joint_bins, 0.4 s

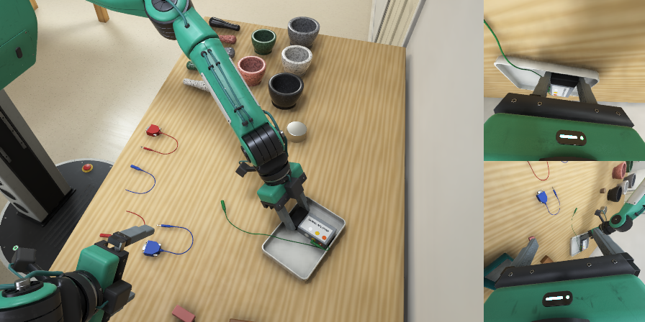R joints 76 48 -71 78 -62 75 -154, 685 -238 996, 1 69 -72, 1 72 69, 110. L joints 85 4 -119 39 95 -38 29, 883 59 821, 52 -13 -84, 24 97 0, 50. Torso joints 614. Camera 943 -374 1579, -26 55 -79, 91 42 0

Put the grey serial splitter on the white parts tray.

128 128 128 128 128 128 128 255 127 126 131 122 132 122 121 93 128
